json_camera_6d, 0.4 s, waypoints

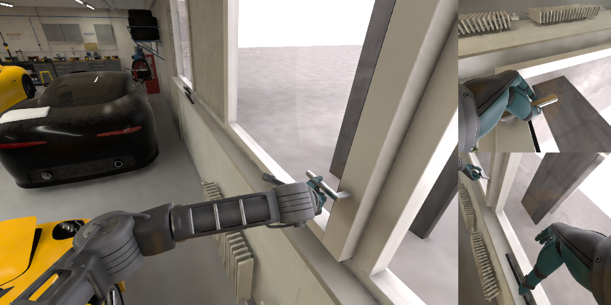R 440 269 -80, 0 87 49, 56 -40 72, 96, tips 15 -12 123, 21 106 124, 4 106 125, -13 107 122. L 253 86 618, 66 -48 58, -9 -81 -58, 3, tips 15 -36 123, 16 -62 125, 7 -45 63, -10 -43 56. Base. Head 34 29. Camera 1917, 0 -87 -49
{"right": {"position": [0.440, 0.269, -0.080], "rotation": [-0.829, -0.271, 0.489, 0.559, -0.403, 0.725], "gripper": 0.096, "thumb": [0.015, -0.012, 0.123], "index": [0.021, 0.106, 0.124], "middle": [0.004, 0.106, 0.125], "ring": [-0.013, 0.107, 0.122]}, "left": {"position": [0.253, 0.086, 0.618], "rotation": [-0.747, -0.327, 0.578, -0.091, -0.812, -0.577], "gripper": 0.003, "thumb": [0.015, -0.036, 0.123], "index": [0.016, -0.062, 0.125], "middle": [0.007, -0.045, 0.063], "ring": [-0.010, -0.043, 0.056]}, "base": [0.000, 0.000, 0.000], "head": [0.593, 0.508]}

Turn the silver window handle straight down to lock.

{"right": {"position": [0.440, 0.269, -0.080], "rotation": [-0.829, -0.272, 0.488, 0.559, -0.403, 0.725], "gripper": 0.096, "thumb": [0.015, -0.012, 0.123], "index": [0.021, 0.106, 0.124], "middle": [0.004, 0.106, 0.125], "ring": [-0.013, 0.107, 0.122]}, "left": {"position": [0.268, 0.086, 0.620], "rotation": [-0.757, -0.327, 0.566, -0.090, -0.805, -0.586], "gripper": 0.000, "thumb": [0.019, -0.071, 0.103], "index": [0.025, -0.015, 0.096], "middle": [0.007, -0.045, 0.063], "ring": [-0.010, -0.043, 0.056]}, "base": [0.000, 0.000, 0.000], "head": [0.592, 0.508]}
